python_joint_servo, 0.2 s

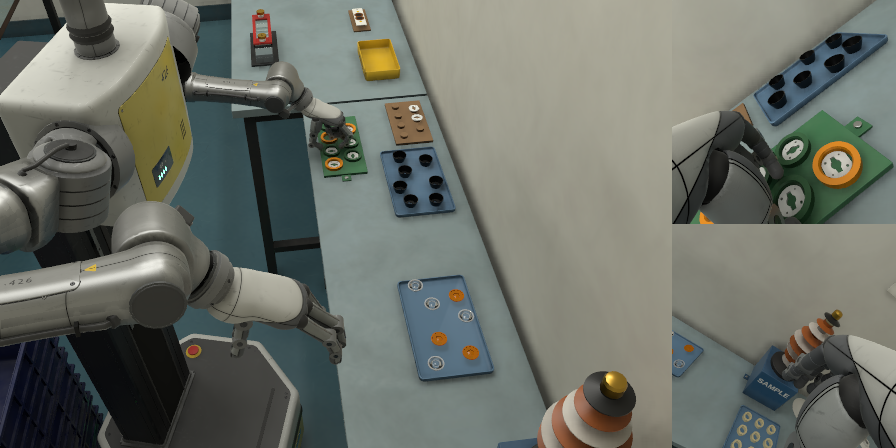R joints 78 123 -72 131 -82 47 -159, 418 -377 1241, 5 1 -100, 98 18 5, 104, tips 9 -10 133, 25 112 135, 7 113 135, -11 113 131. L joints -37 34 12 120 36 -46 8, 309 530 820, 7 -6 -100, -99 -16 -6, 26, tips 15 -21 122, 17 -78 123, 7 -47 79, -11 -44 70. Torso joints 834. Base. Camera 577 -823 1920, -14 69 -71, 99 16 -3
right.servo_j([1.356, 2.138, -1.259, 2.285, -1.431, 0.815, -2.768])
right.gripper.move(0.104)
right.move_thumb(0.009, -0.010, 0.133)
right.move_index(0.025, 0.112, 0.135)
right.move_middle(0.007, 0.113, 0.135)
right.move_ring(-0.011, 0.113, 0.131)
left.servo_j([-0.644, 0.588, 0.207, 2.097, 0.634, -0.795, 0.138])
left.gripper.move(0.026)
left.move_thumb(0.015, -0.021, 0.122)
left.move_index(0.017, -0.078, 0.123)
left.move_middle(0.007, -0.047, 0.079)
left.move_ring(-0.011, -0.044, 0.070)
torso.move(0.834)
base.move(0.000, 0.000, 0.000)

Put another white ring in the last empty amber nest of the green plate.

left.servo_j([-0.646, 0.592, 0.212, 2.108, 0.634, -0.803, 0.145])
left.gripper.move(0.024)
left.move_thumb(0.015, -0.023, 0.122)
left.move_middle(0.007, -0.047, 0.080)
left.move_ring(-0.011, -0.044, 0.071)
